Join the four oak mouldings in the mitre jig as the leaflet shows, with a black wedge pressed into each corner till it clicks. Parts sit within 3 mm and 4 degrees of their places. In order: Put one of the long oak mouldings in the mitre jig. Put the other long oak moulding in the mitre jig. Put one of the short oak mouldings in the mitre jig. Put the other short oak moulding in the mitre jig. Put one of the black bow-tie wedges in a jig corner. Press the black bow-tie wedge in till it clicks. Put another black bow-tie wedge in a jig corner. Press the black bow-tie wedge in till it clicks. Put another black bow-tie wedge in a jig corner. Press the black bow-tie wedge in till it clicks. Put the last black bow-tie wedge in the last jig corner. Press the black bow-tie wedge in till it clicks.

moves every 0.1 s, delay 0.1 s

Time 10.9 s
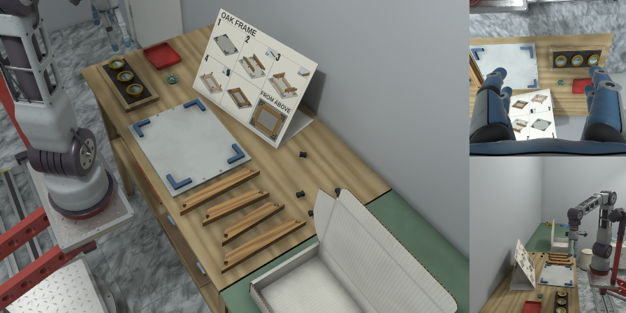C550 R411683522500600501446500584126t518426647i518574647m482574647r482426647e397598431

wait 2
R500501500e499497501
Re499494502
Re498490503
Re497488504
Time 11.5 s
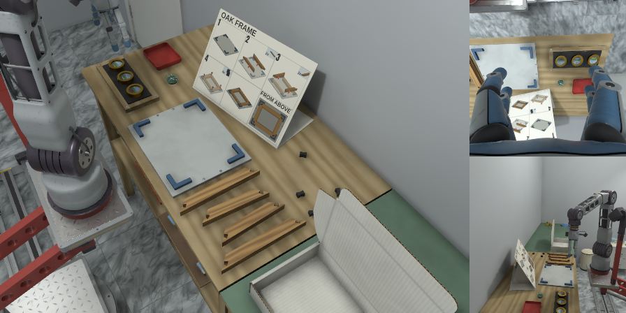C550 R411683522500600500446500584126t518426647i518574647m482574647r482426647e396596432

Re497485505
Re496483507
Re496481508
Re495480508
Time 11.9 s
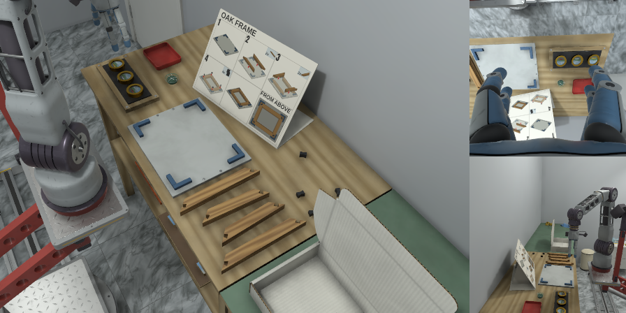C550 R410683522500600500446500584126t518426647i518574647m482574647r482426647e395590434

R501501500e495480509
Re495480509
Re495480510
R500500500e495480510
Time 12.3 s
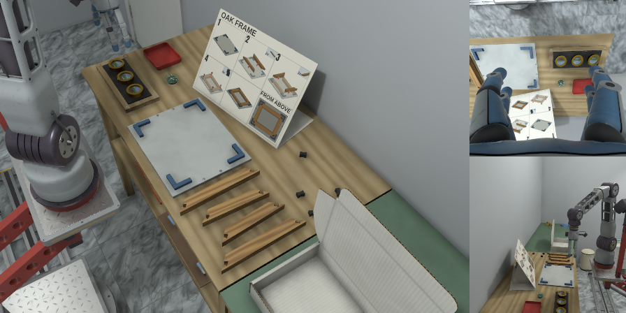C550 R411683522500600500446500584126t518426647i518574647m482574647r482426647e393582438

Re495481510
Re495483510
Re495485509
R500499499e496487507
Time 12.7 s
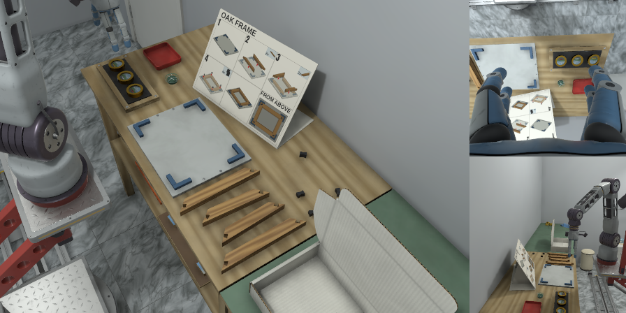C550 R411683522500600500446500584126t518426647i518574647m482574647r482426647e391575442

Re497489506
hold
R499500500e498495503
hold
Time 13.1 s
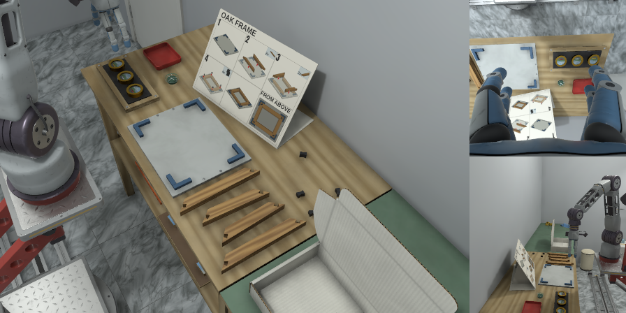C550 R411683522500600500446500584126t518426647i518574647m482574647r482426647e390572444

hold
hold
hold
hold
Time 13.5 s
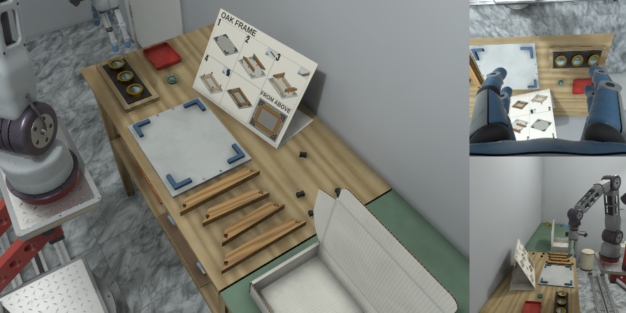C550 R410683522500600501446500584126t518426647i518574647m482574647r482426647e390571444

hold
B500499500
B500491500
B500479500
B500465500
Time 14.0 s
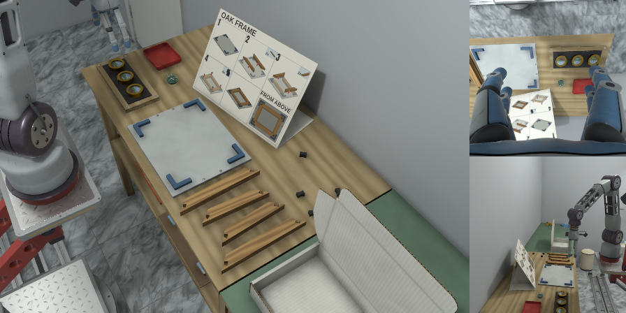C550 R411683520500600500446500584126t518426647i518574647m482574647r482426647e391571441

B501453500
B501443500
B500436500
B500432500
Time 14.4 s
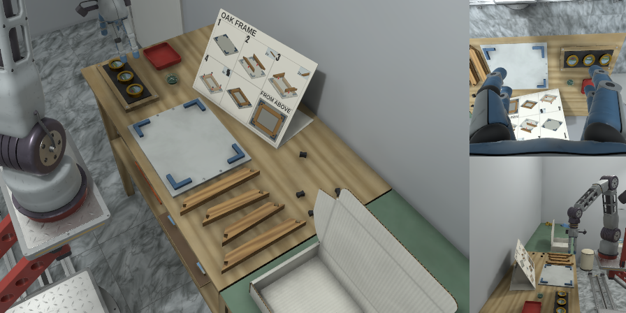C550 R422683504500600500446500584126t518426647i518574647m482574647r482426647e403571423

B501432500
B501434500
B500439500
B500447500
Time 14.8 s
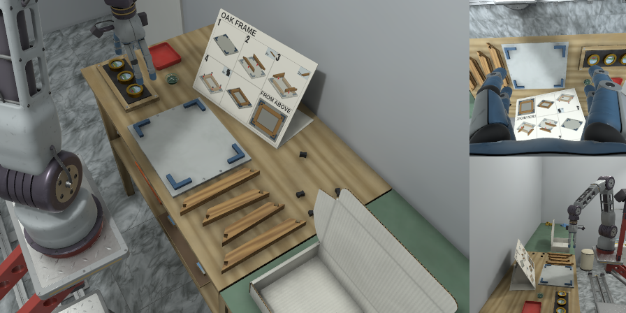C550 R437683481500600501446500584126t518426647i518574647m482574647r482426647e418571401

B501457500
B501469500
B500483500
hold
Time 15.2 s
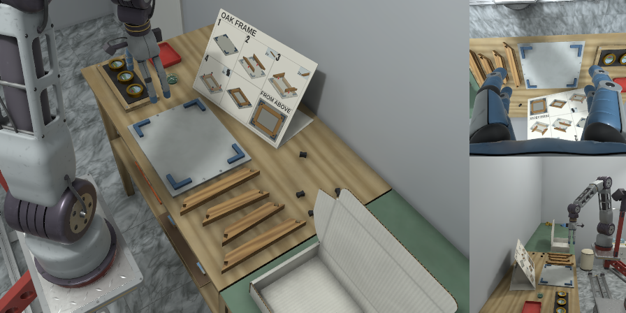C550 R446683467500600501446499584126t518426647i518574647m482574647r482426647e425571389

hold
hold
hold
hold
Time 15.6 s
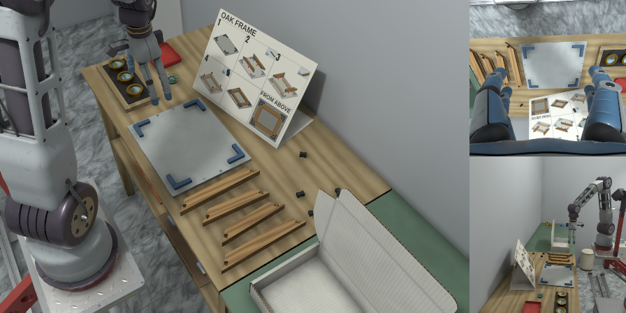C550 R446683467500600501446500584126t518426647i518574647m482574647r482426647e425571390

R503506497t500502500i500499500m500499500r500501500
R507512493t500505500i500495500m500495500r500505500
R512521488t500508500i500492500m500492500r500508500
R515528485t500510500i500490500m500490500r500510500
R519538481500499500500t500510500i500490500m500490500r500510500
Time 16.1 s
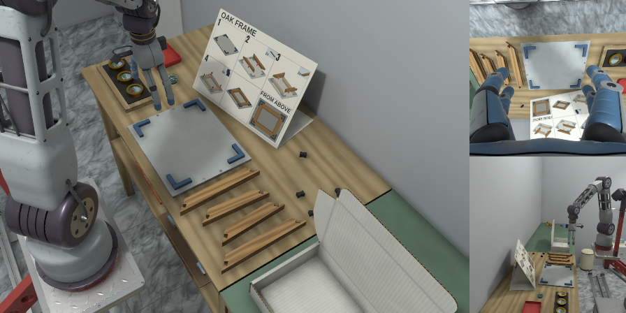C550 R450691463500600501446500584114t518435647i518565647m482565647r482435647e427572391

R523543477t500508500i500489500m500489500r500510500
R525545475t500506500i500489500m500489500r500511500
R525546474t500505500i500489500m500489500r500511500
R524547475t500505500i500489500m500489500r500511500
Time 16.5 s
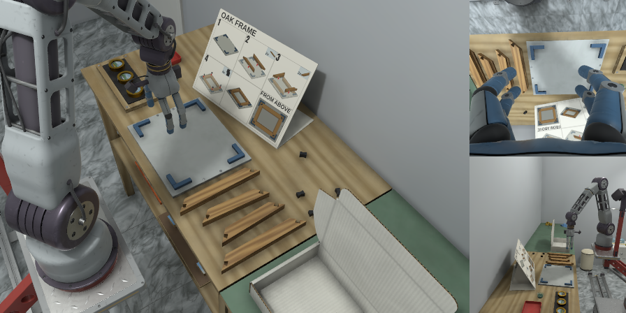C550 R459706455500600500445499584094t518444647i518554647m482554647r482446647e434575398

R524546475t500507500i500489500m500489500r500511500
R524546475500499500500t500508500i500489500m500489500r500511500
R525546475t500508500i500489500m500489500r500511500
R525546475t500508500i500495500m500495500r500510500
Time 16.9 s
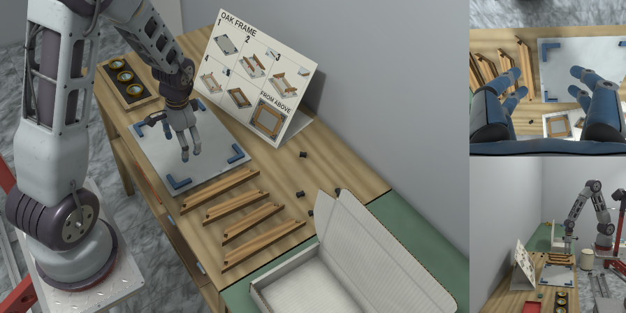C550 R469725445499600500445499583072t518452647i518540647m482540647r482459647e447582407

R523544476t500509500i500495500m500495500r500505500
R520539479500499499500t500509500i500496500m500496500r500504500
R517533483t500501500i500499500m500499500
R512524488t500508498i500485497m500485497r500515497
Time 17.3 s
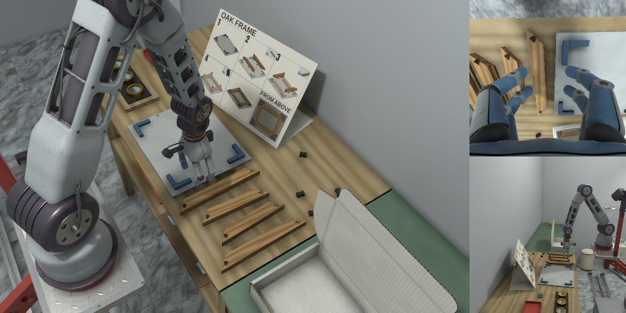C550 R478742436499600500444499583056t518463647i518534647m482534647r482467647e461591413

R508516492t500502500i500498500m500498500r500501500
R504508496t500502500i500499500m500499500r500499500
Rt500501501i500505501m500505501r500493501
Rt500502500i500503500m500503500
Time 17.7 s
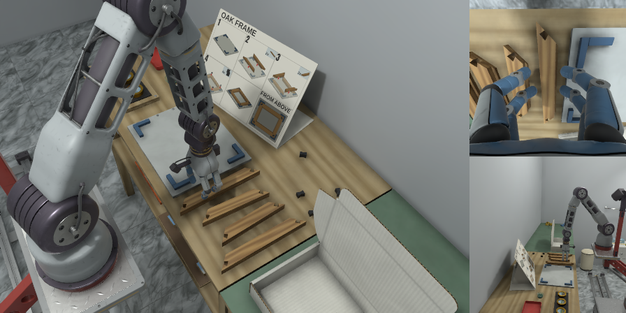C550 R481748433500600501444500583049t518465647i518530647m482530647r482470647e465595415

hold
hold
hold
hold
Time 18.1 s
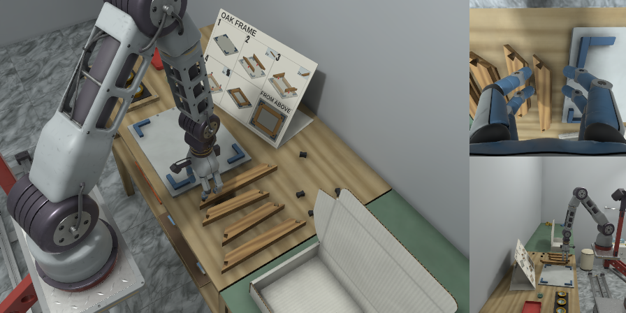C550 R481748433500600500444500583049t518467647i518532647m482532647r482468647e465594415

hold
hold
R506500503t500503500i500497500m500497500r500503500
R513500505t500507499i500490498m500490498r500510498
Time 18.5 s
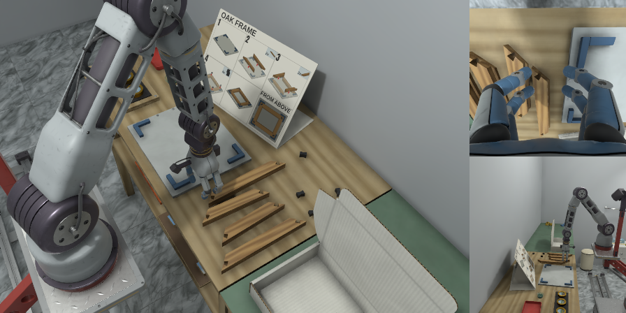C550 R481748434500600500444500583048t518468647i518532647m482532647r482468647e465595415

R523500509t500501500i500499500m500499500r500501500
R530499511t500504499i500494499m500494499r500506499
R534499512t500499501i500503501m500503501r500497501
R532499512
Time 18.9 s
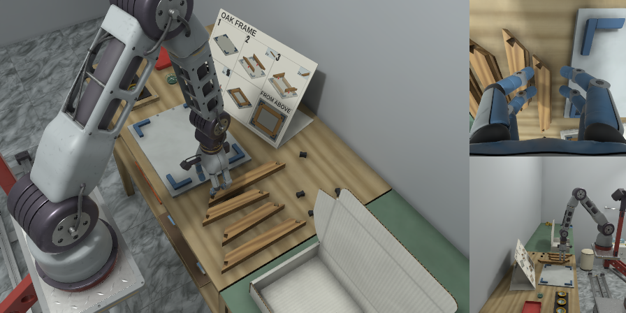C550 R491748437500600500444500583039t518472646i518527646m482527646r482473646e469597414

R525500509
R517500507500501500500t500499500
R509500503
hold
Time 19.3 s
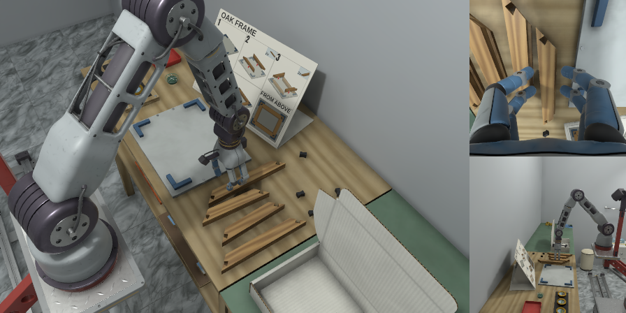C550 R500748441500600500444500583043t518471647i518529647m482529647r482471647e473599414

hold
hold
R500507501
R500514501
R500521501500499500500
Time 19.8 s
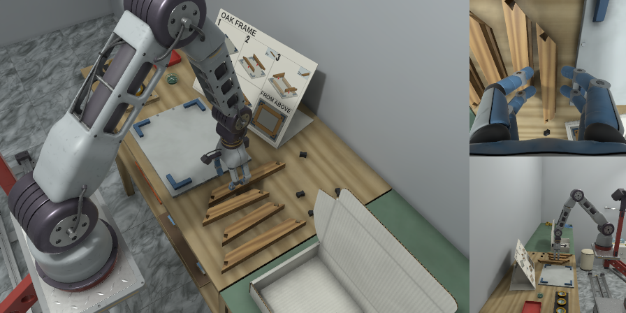C550 R500749441500600500445500583043t518470647i518529647m482529647r482471647e474601415

R500523501t500502500i500498500m500498500r500502500
R500522501t500506500i500495500m500495500r500505500
R500517500r500505500
R500508500t500506500i500495500m500495500r500505500
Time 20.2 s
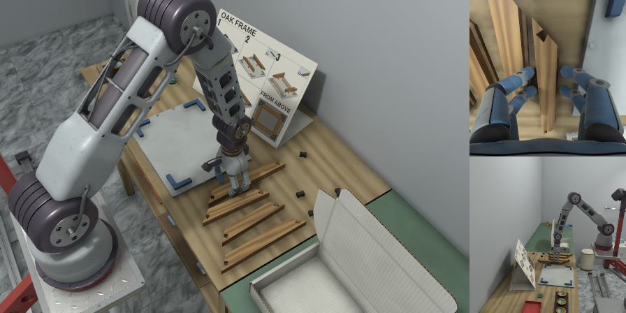C550 R500759441500600500444500583035t518475647i518526647m482526647r482474647e478607419

R500503500t500500499i500495500m500495500r500505500
Rt500499500i500495500m500495500r500505500
Rt500505499i500495499m500496499r500505499
Rt500513497i500485495m500486495r500515495
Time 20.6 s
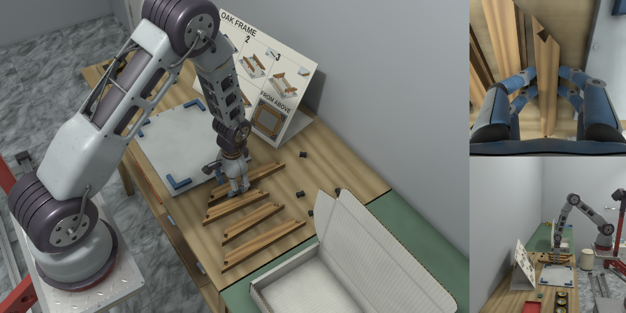C550 R500759441500600500444500583032t518476647i518523647m482523647r482476647e478608419

Rt500519493i500476490m500476490r500525489
Rt500519492i500473488m500473488r500527488
Rm500474489
Rt500518493r500526490
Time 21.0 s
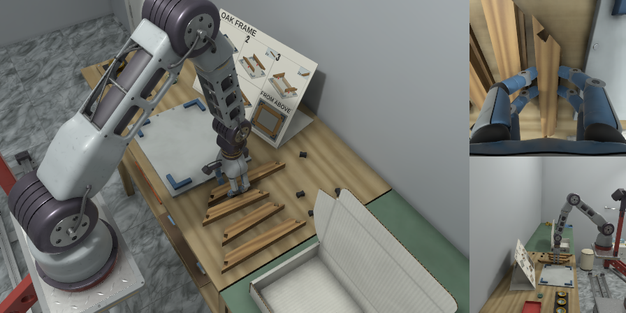C550 R500760441500600500444500583028t518478646i518522646m482522646r482478646e478608420

R500496500
R500488500
R498478501500502500500
R495468504500504500500
